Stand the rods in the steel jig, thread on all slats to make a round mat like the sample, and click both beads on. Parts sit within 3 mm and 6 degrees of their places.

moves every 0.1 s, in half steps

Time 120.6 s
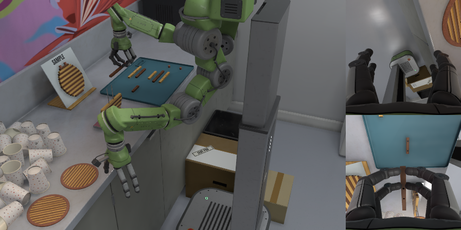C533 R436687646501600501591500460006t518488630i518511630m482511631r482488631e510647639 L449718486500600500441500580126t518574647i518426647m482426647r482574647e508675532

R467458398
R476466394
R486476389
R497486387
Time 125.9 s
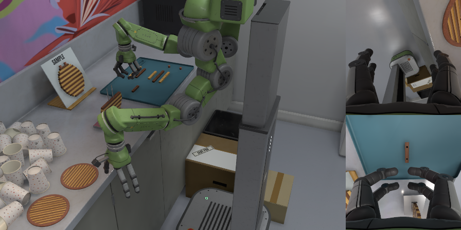C533 R441707655500600500592500460017t518483630i518517630m482517631r482483631e515659640 L449718486500600500441500580126t518574647i518426647m482426647r482574647e508676532

R514520611
R513520613
R513522613
R513520613
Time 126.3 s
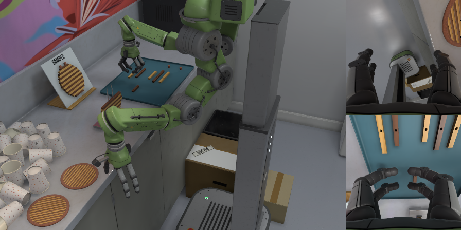C533 R443711678501600500592499460017t518483630i518517630m482517631r482483631e514660649 L449718486500600500441500580126t518574647i518426647m482426647r482574647e508676532

R512520611
R512520611
R514522611
R513524607
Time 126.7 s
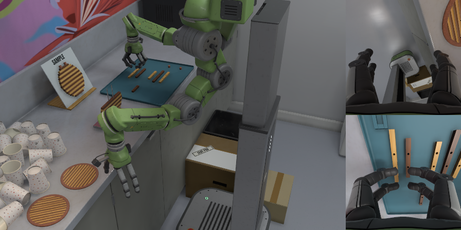C533 R446716701501600500591499460017t518483630i518517630m482517631r482483631e512659660 L449718486500600500441500580126t518574647i518426647m482426647r482574647e508676532

R513530601
R510534579
R506532553
R504520526
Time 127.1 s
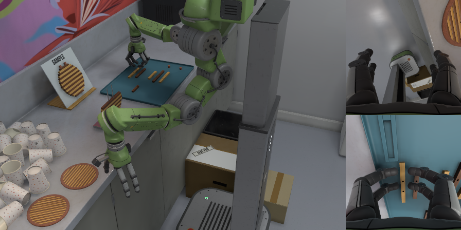C533 R447723716501600500591499460017t518483630i518517630m482517631r482483631e509657670 L449718486500600500441500580126t518574647i518426647m482426647r482574647e508676532

hold
R502500499
hold
hold
